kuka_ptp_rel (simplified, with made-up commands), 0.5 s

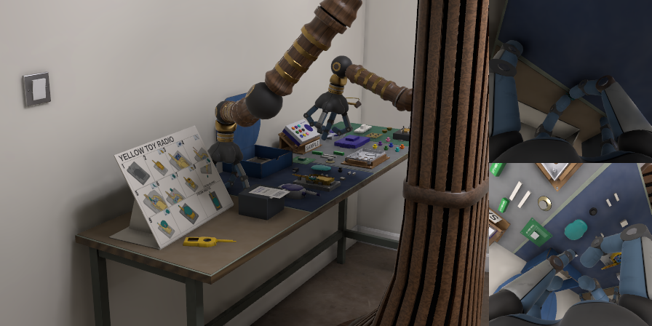R joints -32 -14 43 120 15 -98 -101, 489 -343 139, 20 7 -98, -9 99 5, 14, tips 0 0 179, 35 0 132, 0 34 132, -34 0 132. L joints 26 37 -79 68 33 -82 127, 664 103 12, 1 9 -100, -11 -99 -9, 6, tips 0 12 164, 119 0 175, 0 -14 164, -119 -1 175. Torso joints 564. Base. Camera -669 1949 783, 53 -80 -28, -83 -55 -1

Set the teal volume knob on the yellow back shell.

R: PTP_REL {A1 -0.01, A2 0.04, A3 0.01, A4 -0.15, A5 -0.03, A6 0.09, A7 -0.03}
R: GRIP(14.7)
L: PTP_REL {A1 6.43, A2 -3.30, A3 3.68, A4 0.92, A5 8.90, A6 5.55, A7 -10.88}
L: GRIP(0.0)
